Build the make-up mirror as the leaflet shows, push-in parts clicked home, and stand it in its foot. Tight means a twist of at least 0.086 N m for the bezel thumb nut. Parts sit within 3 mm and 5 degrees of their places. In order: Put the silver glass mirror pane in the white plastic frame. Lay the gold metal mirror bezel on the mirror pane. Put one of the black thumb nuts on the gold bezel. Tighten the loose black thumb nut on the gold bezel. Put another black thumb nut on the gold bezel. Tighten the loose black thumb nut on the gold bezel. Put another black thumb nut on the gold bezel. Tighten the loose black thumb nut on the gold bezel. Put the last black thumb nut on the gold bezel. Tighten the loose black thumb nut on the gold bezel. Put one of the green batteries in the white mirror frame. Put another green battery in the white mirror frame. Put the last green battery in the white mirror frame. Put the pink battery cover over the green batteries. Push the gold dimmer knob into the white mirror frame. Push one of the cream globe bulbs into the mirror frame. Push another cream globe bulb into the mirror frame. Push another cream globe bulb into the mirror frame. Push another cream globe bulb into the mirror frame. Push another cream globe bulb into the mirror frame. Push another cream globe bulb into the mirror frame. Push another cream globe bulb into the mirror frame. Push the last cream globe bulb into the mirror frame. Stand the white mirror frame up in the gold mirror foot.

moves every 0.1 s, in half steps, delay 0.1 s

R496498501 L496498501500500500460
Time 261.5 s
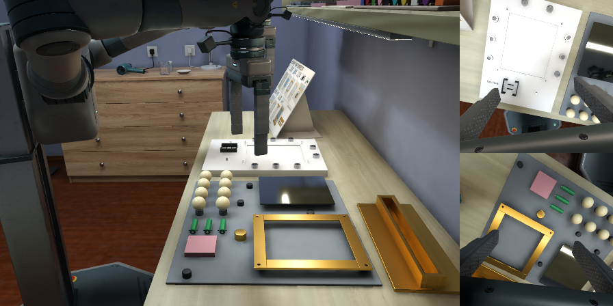C521 R509564444500600500468500595128e437497396 L522556559500600500532500405128e459500616

L499516502498500499460
L504546505495500497460
L509584510491500496460
L513612515486500496460
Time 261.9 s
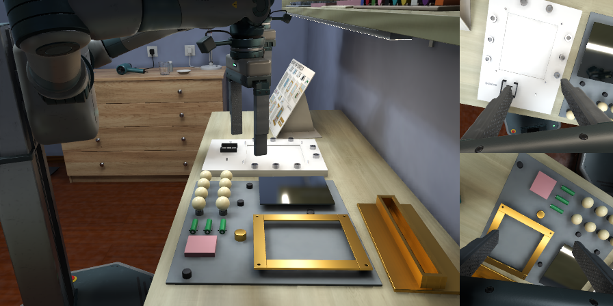C521 R509564443500600500468500595128e437497396 L523560560501600499532499405069e460502618

L515630516484500494488
L515638515482500495500
L517638514482500495500
L517638514482500495500
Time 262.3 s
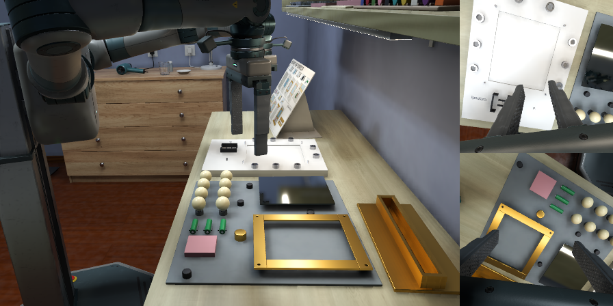C521 R509564444500600500468500595128e437497396 L526581562503599490532489406042e461514627

L514624513484500494500
L512606511488500495500
L507572508493500496500
L502538506495500497500
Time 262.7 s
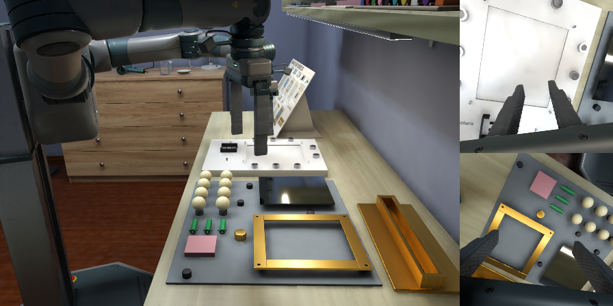C521 R509564444500600500468500595128e437497396 L529601564506598482531481407042e461529633

hold
hold
hold
L498498501
hold
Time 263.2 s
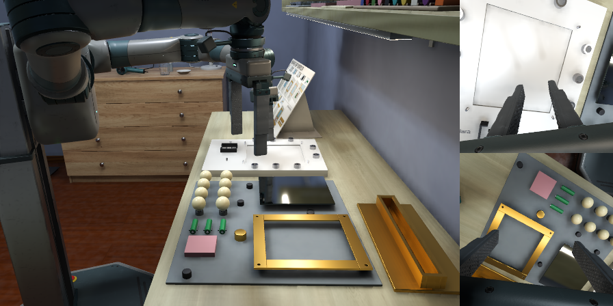C521 R509564444500600500468500595128e437497396 L529604564506598480531479407042e461533635

B502501495
B506503482
B512507465
B518509450
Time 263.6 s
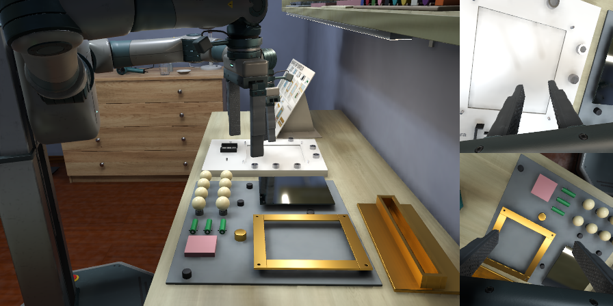C521 R506564440500600500471500596128e435497396 L531604560506598480528479406042e464533634

B522511439
B524512433
B524512432
B522511437
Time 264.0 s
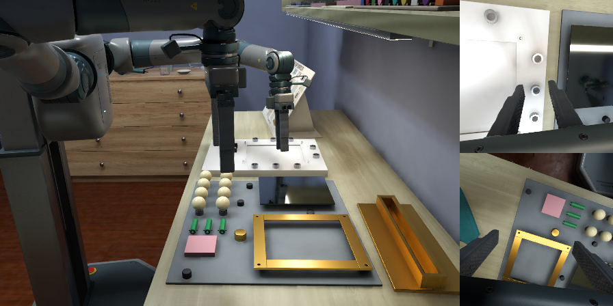C521 R494564423500600500489500599128e417497392 L540605536502598479511479403042e485533622

B518509447
B513507461
B507504478
R497496502
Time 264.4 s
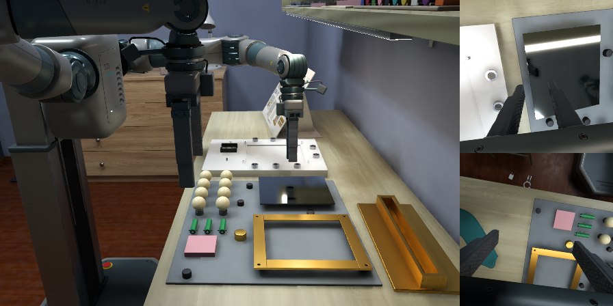C521 R482564411500600500503500600128e399497391 L543605517499598479497479402042e503533607

hold
hold
hold
hold
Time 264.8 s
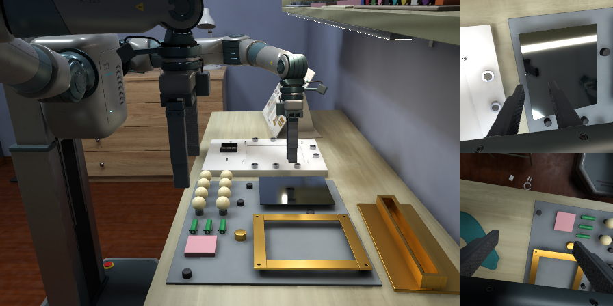C521 R481564410500600500504500600128e398497391 L543604516499598479496479402042e504533606

hold
hold
hold
R515518516502500499460 L497512500
R536542531503500500460 L499526498
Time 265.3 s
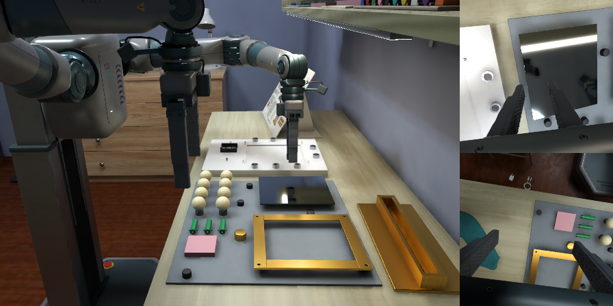C521 R482564410500600500504500600128e398497391 L543604516499598479496479402042e504533606

R557568550506500501460 L498534497
R573584561507500500460 L500532497
R580592567509500498460 L499522498
R581596569508500497485
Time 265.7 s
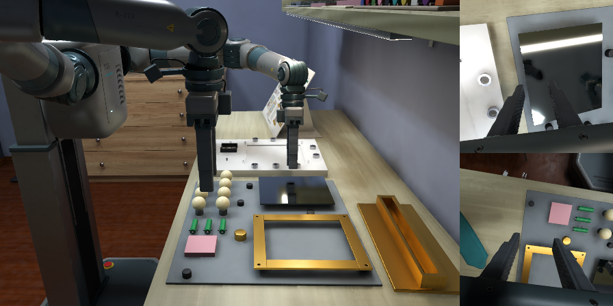C521 R491575418499600503504497600046e408494394 L543610516499598479496479402042e504536605

R583596571508500497500
R583596571508500497500
R585590577510500497500
R585584584510500497500
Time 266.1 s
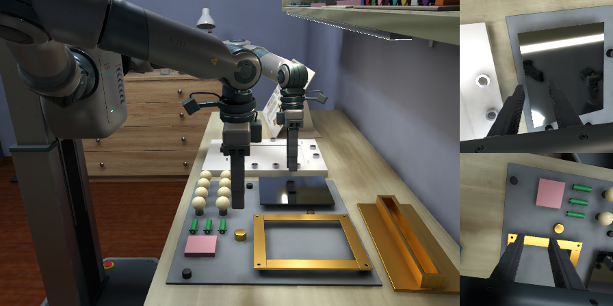C521 R505591429499600507504493600042e427492399 L543611515499598479496479402042e504537605

R588568594510500497500
R585554604510500497500
R583534615509500496500
R581518622509502496500
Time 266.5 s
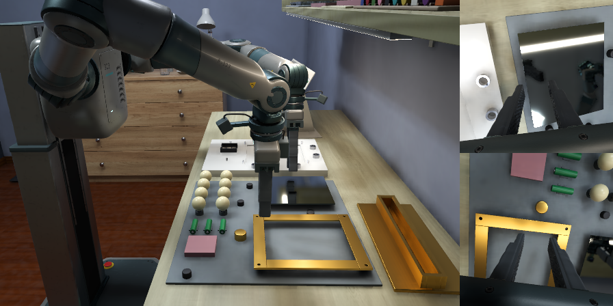C521 R519603444499599512504488599042e446495408 L543611515499598479496479402042e504537605

R579506626508502497500
R579500629509500498500
R576500628509500498500
R572506623510500497500
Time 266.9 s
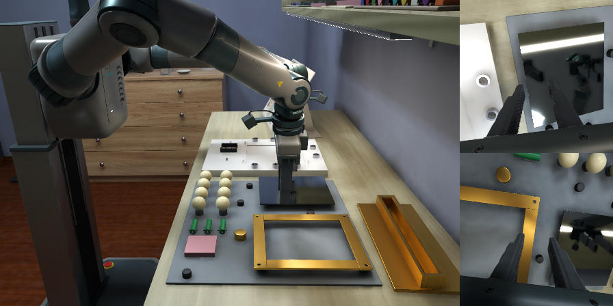C521 R532604464500599517504483599042e462496420 L543611515499598479496479402042e504537605

R555524597
R533540565
R517536532
hold
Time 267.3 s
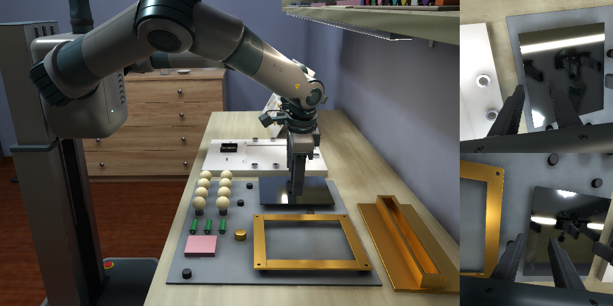C521 R541609479500598520504480598042e473499430 L543611516499598479496479402042e504537605

hold
hold
hold
hold
hold
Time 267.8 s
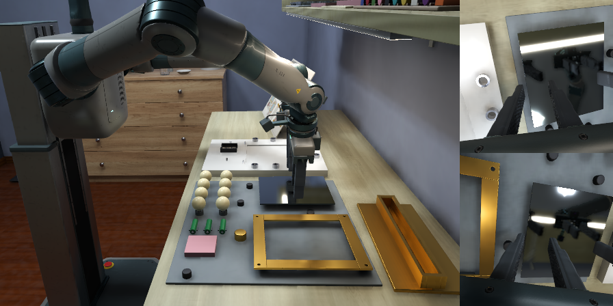C521 R541611480501598521504479598042e475501431 L543611515499598479496479402042e504537605

hold
R497496502 L495496504
R495494504
hold
R497496502
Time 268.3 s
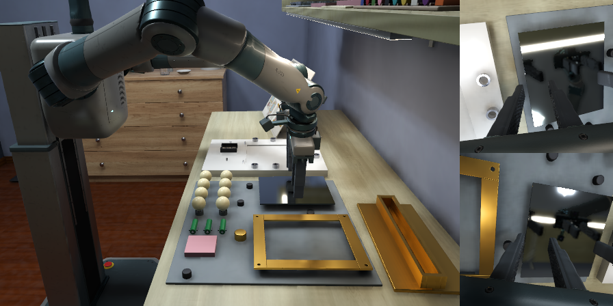C521 R541610480501598521504479598042e475501431 L543611516499598479496479402042e504537605

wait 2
R498516501 L497514500500502500500
R498532501 L498530497
R498544504 L499542496
R499542506e519522516 L501540494
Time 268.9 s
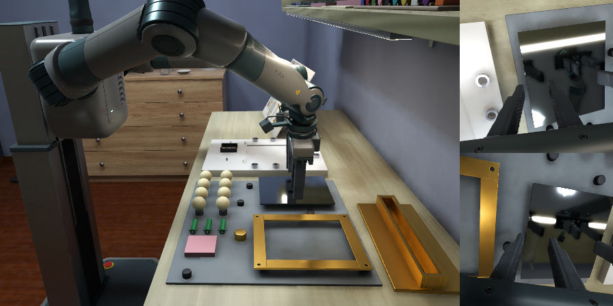C521 R541612480501598521504479598042e475502431 L542612515499598479496479402042e504538605

R498528507 L498528491
R496510508 L496514488
L496502488
R496496505
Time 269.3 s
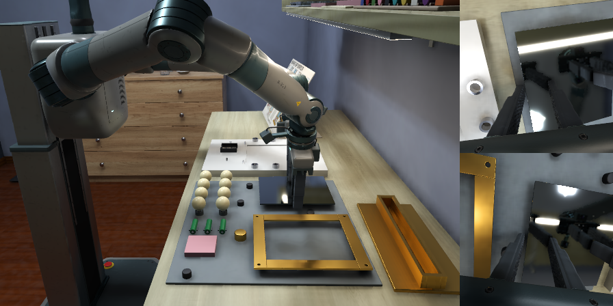C521 R541618480501598521504479598042e477504433 L543618514499598479496479402042e504541603

hold
R500498503
hold
hold
R498482497
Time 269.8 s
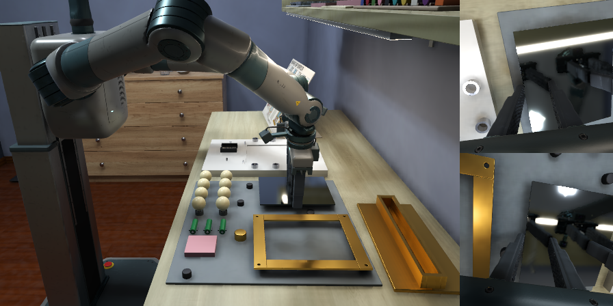C521 R541618481501598520504480598042e477504433 L543618513499598480496479402042e504541602

R496466491
R489436486
R480416480 L497496502
R467406470
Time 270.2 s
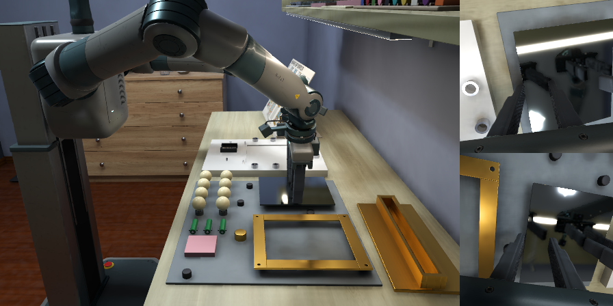C521 R540612479501598521504479598042e476502432 L543618513499598479496479402042e504541602

R453412457
R436430441
R419450425
R409466415
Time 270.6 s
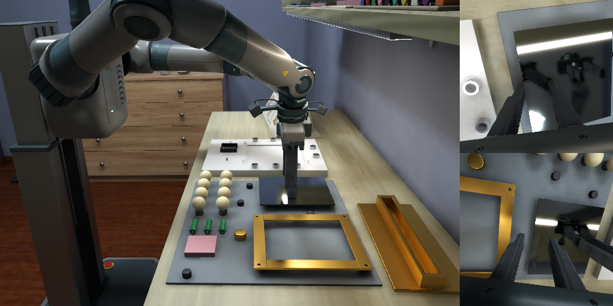C521 R533599471502598521504479598042e466493425 L542618513499598479496479402042e504541602

R404472412
R403476410
R401476411
R401478411
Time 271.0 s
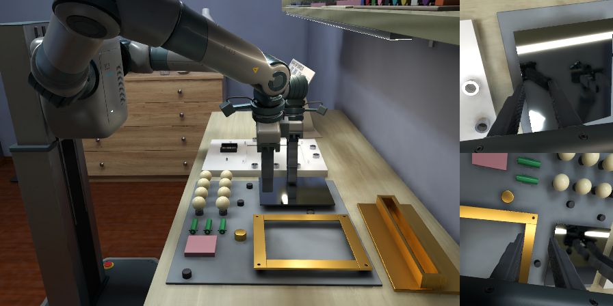C521 R518594456502598521504479598042e449491411 L542618513499598479496479402042e504541602

R403476410
R403476410
R407478412
R418482424
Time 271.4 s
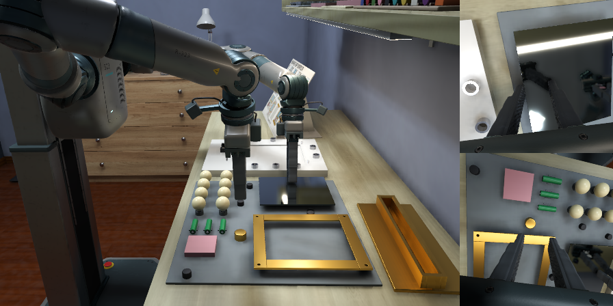C521 R502591441502598521504479598042e429495399 L542618513499598479496479402042e504541602

R434486442
R458490464
hold
hold
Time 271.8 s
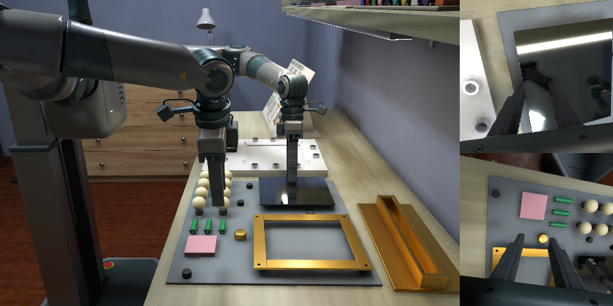C521 R493589432502598521504479598042e413503391 L542618513499598479496479402042e504541602

hold
hold
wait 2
R497496500
R496496498500502500500
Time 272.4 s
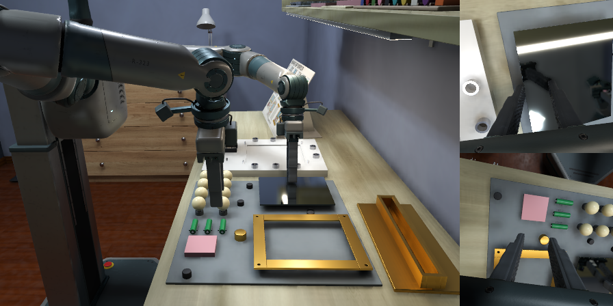C521 R492589431501598521504479598042e413503391 L542618513499598479496479402042e504541602

R495496494
R494496492502504499500e494500499
R493496488502506499500e490502497
R491496484500506497500e488504497
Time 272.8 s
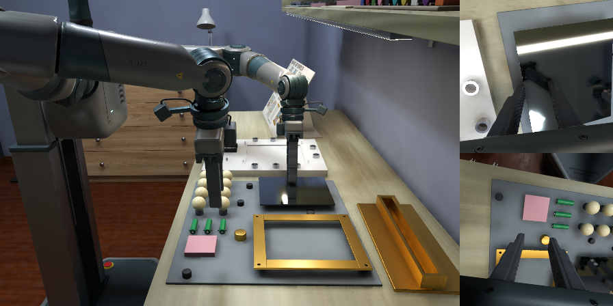C521 R492589430502598521505479598042e412504390 L542618513499598479496479402042e504541602

R491496482500508497500e484508495
R489498478500508497500e481510494
R488498477502508499500e480514493
R485498476502510499500e477516492
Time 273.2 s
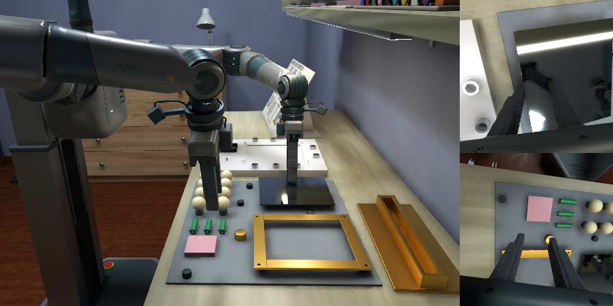C521 R491588427504598522509478597042e408505389 L542618513499598479496479402042e504541602

R485500476503510498500e477518492
R485502476503510498500
R486504478503510498500
R484506479503510498500
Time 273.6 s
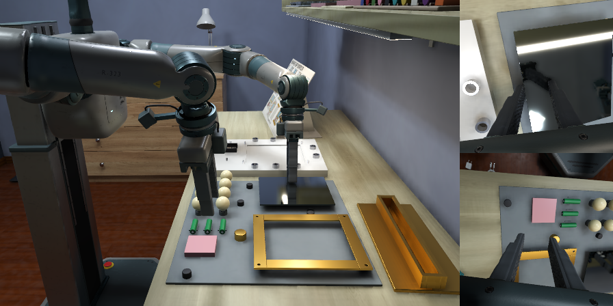C521 R489589423506597523514476596042e403509388 L542618513499598479496479402042e504541602

R487508482505512496500e476534491
R486512485506510498500e478536491
R489514488506510498500e481538492
R491516492506508498500e484544492
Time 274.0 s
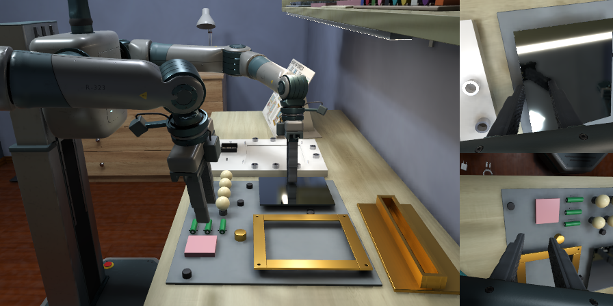C521 R487591420509596526520473594042e398515386 L542618513499598479496479402042e504541602

R494516495506508498500e487548492
R496518501509508498500e490552493
R499520506509506498500e497562492
R504522512509504498500e502566493
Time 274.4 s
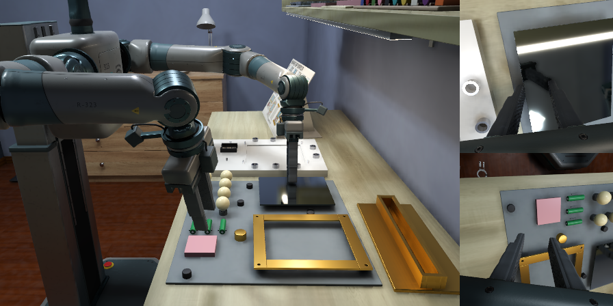C521 R487594419512595530524468592042e395521385 L542618513499598479496479402042e504542602

R508522517509504498500e511568494
R512520523509502498500e516570495
R516518528e522570499
R522516533506498498500e529570498
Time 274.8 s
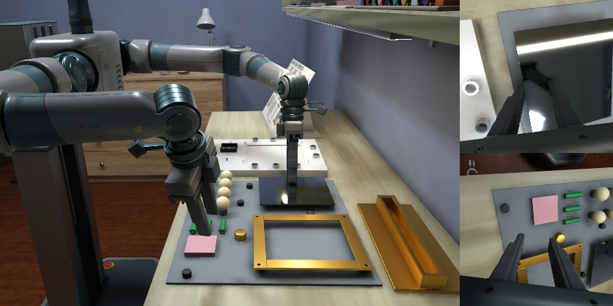C521 R489598421513593534525463590042e395530384 L542618513499598479496479402042e504542602

R525516536506496498500e536564501
R530514540506496498500e540560503
R532510543506494498500e546552505
R535506546503494498500e553546508
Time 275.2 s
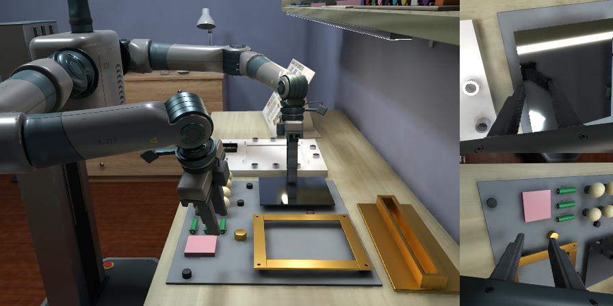C521 R493601427513592538524460589042e400540384 L542618513499598479496479402042e504541602

R537502550502492499500e556536508
R537498550502492499500e561534512
R534496549500490500500e561526512
R531496549500490503500e565520514
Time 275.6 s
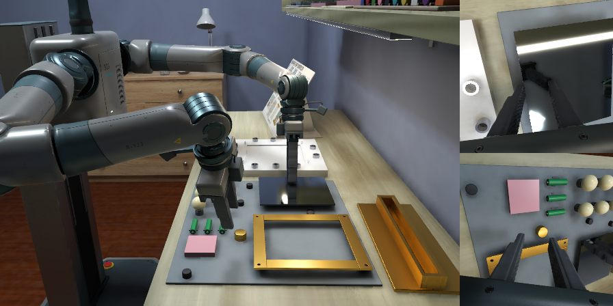C521 R499601434512591540519459589042e408546385 L542618513499598479496479402042e504542602

R530494550498490504500e569514516
R530488547495492504500e570508517
R529486546492490503500e569506519
R528482541492490503500e570500520
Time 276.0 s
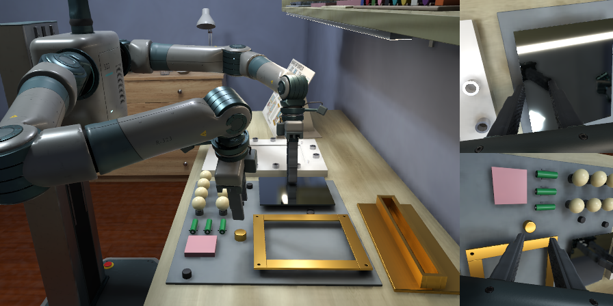C521 R505601442507592539515460590042e418549387 L543618513499598479496479402042e504541602

R527482540492490503500e564494519
R526480535490492503500e562486519
R524478532488492501500e556482518
R523476530488492501500e554484519
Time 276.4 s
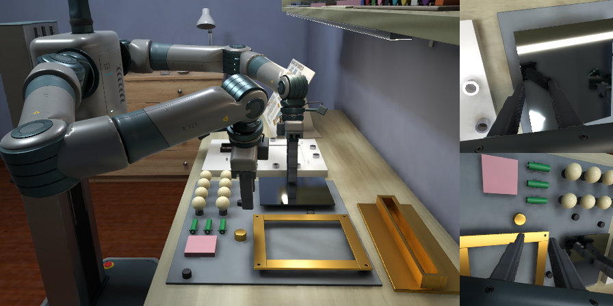C521 R509598448504594535511465593042e428548390 L543618513499598479496479402042e504541602

R519476526488494501500e553484521
R518476524490494500500e546480518
R517476520490494500500e543478518
R515476516490494500500e540476517
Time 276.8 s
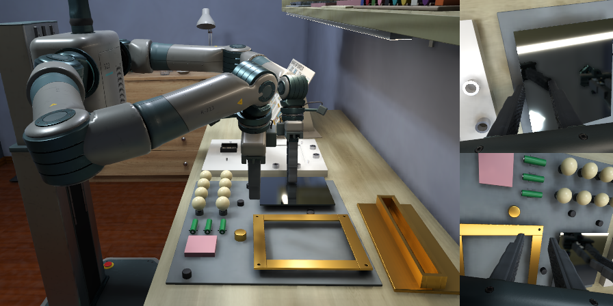C521 R513595452502596529508471595042e436544393 L542618513499598479496479402042e504541602

R514478515490496500500e534480515
R511480514490496500500e531484514
R510482510e528486514
R507484510493498500500e524488512
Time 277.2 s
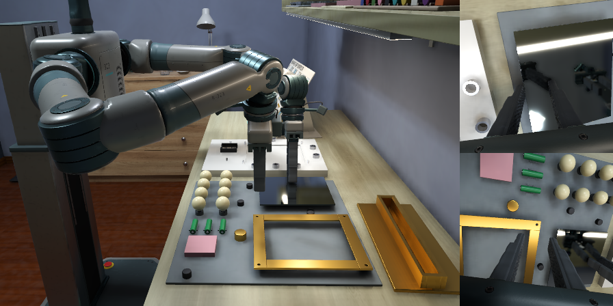C521 R515592454501597524505476597042e442541396 L542618513499598479496479402042e504541602

R506486508e520488510
R504490505e512492506
R502492503497498500500e508494504
hold
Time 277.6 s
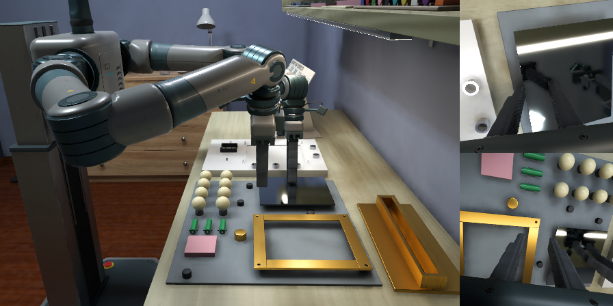C521 R517590455501598521504479598042e445539397 L542618513499598479496479402042e504541602

hold
hold
R497498502
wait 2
R495498504
hold
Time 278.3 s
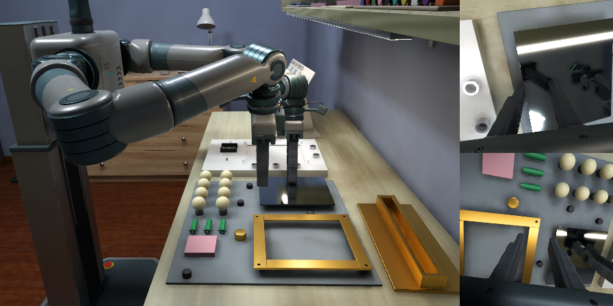C521 R517590455501598520504480598042e445538397 L542618513499598479496479402042e504541602

hold
hold
R515508516
R534518535
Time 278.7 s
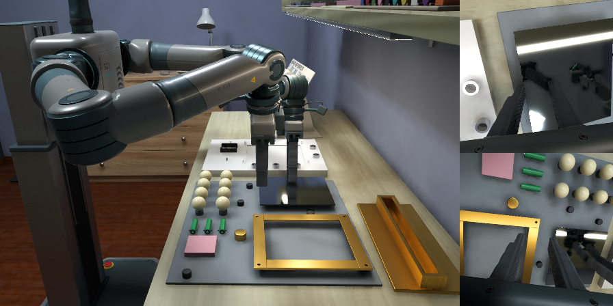C521 R517590455501598520504480598042e445538397 L542618513499598479496479402042e504541602

R555532557
R570542570500502500500
R577548577
R579550579
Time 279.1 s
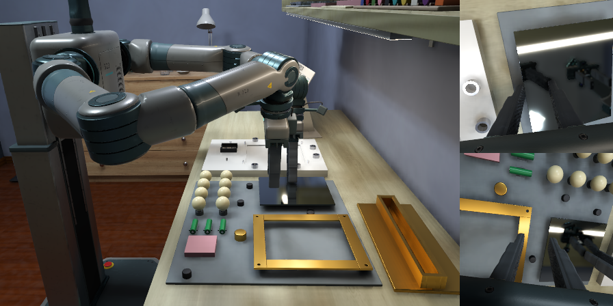C521 R526595464500598521504479598042e453540402 L543618513499598479496479402042e504541602

R577552577
R572556573500500497500
R553558555e551526552
R534554535
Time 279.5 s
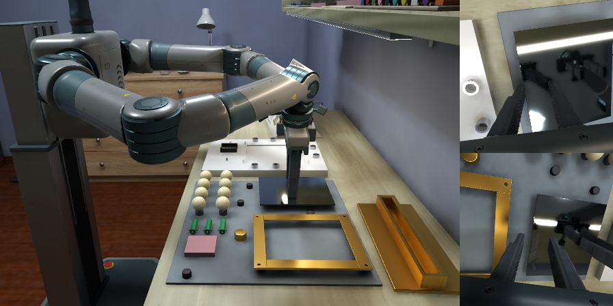C521 R538605476500598521504479598042e466545413 L543618513499598479496479402042e504541602

R514536515
R503518508
hold
hold
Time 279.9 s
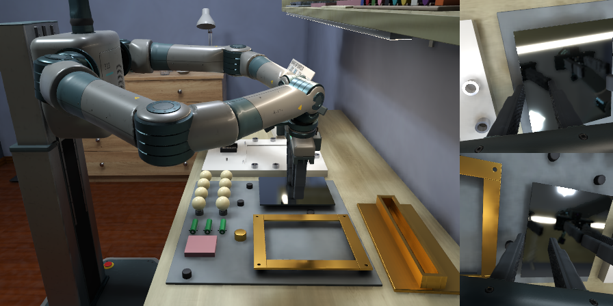C521 R541611479501598521504479598042e470548417 L542618513499598479496479402042e504541602

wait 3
R498496501
R500496500
hold
hold
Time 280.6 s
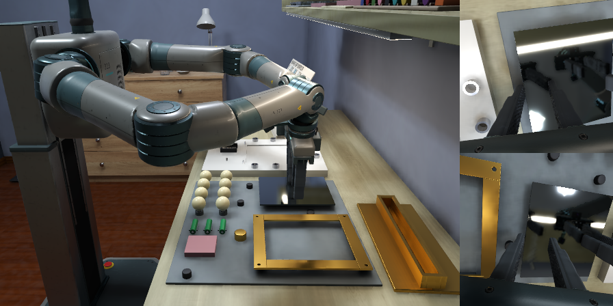C521 R541611479501598521504479598042e470548417 L542618513499598479496479402042e504541602

hold
R498512504
R496528505
R496540508
R498540507
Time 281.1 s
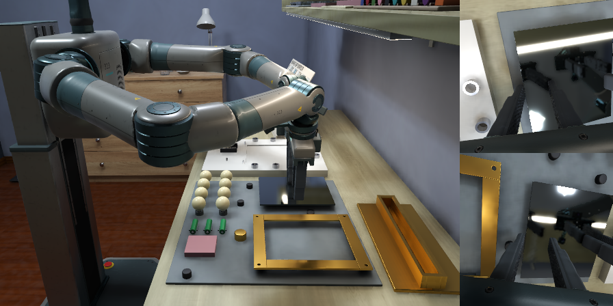C521 R542612479501598521504479598042e470549417 L542618513499598479496479402042e504541602

R498528511 L498498497
R498514514 L497498492
R499504518 L497498490
R497500520 L498498487499500498500
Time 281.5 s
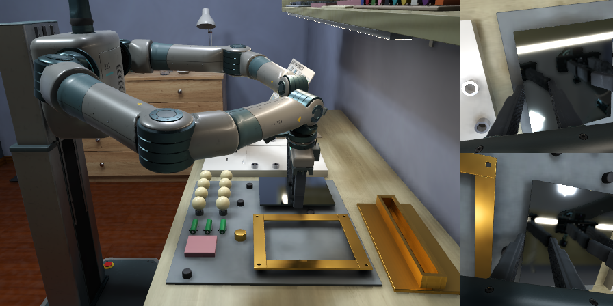C521 R542618480501598521504479598042e470551418 L543618512499598479496479402042e504541601

R498500521
hold
hold
L495498486
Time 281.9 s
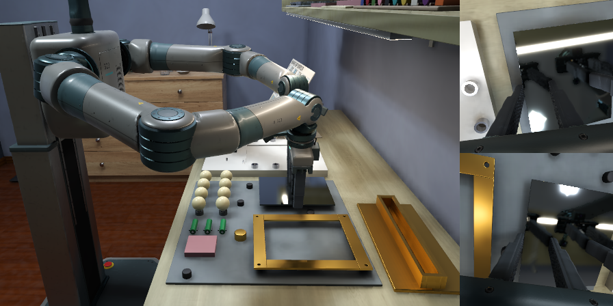C521 R542618481501598519505481598044e471551419 L543618512499598481496481402043e504541600

hold
hold
R499480518 L495480486
R497460520 L494460489
R497442530 L494442499
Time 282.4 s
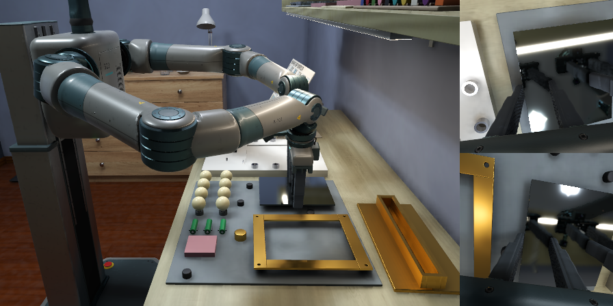C521 R542618481501598518505482598044e471551419 L543618512499598482496482402044e504541600

R493436548 L491436514
R490450577e529480528 L489448546
R489466606 L488466574
R490482630506500501500 L486484598
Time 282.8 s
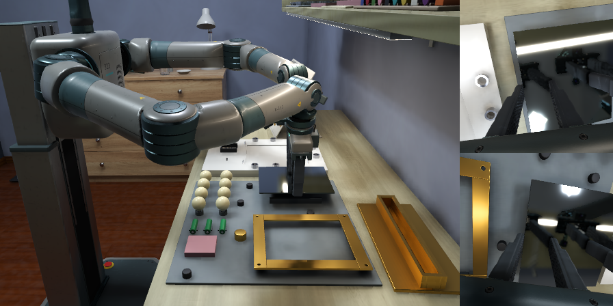C521 R541610485501598518505482598044e473548420 L542610516500598482496482402044e504536605

R488490644 L484492612
R486492648 L483494618
R484492649 L483494618
R484494649506500498500e551504582 L483494618496502501500e480498617
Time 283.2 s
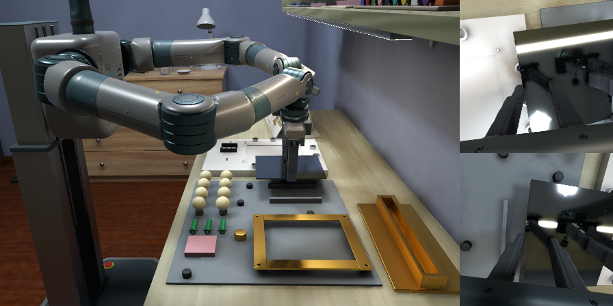C521 R540608503501598518506482598044e480547430 L541609535500598481496481402044e503535624

R485494651 L484494619
R485494651 L484494619
R485494651507500500500 L484494619
R486494648 L483496618493502500500
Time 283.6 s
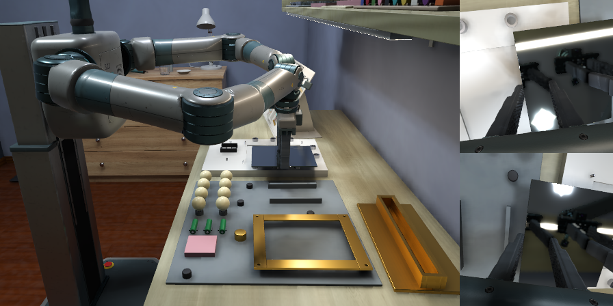C521 R538608525501598518506482598044e488547443 L539608556499598482495482402044e499534643

R486494645 L483496615
R487500630507500500500 L484504599
R489508608e523510578 L486510578496502501500e467510567
R490520577 L490522547
